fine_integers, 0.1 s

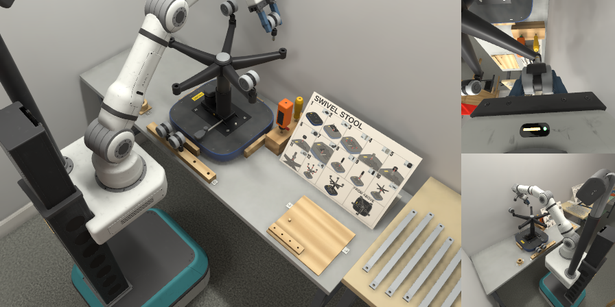R 723 -36 1113, 3 -56 -83, 100 6 0, 46. Base. Camera -239 -814 1965, 43 44 -79, 72 -70 0
72284,-3636,111269,18171,19361,-5599,4644,0,0,0

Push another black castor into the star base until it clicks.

72271,-5966,111036,18174,19362,-5597,3666,12,3,-1
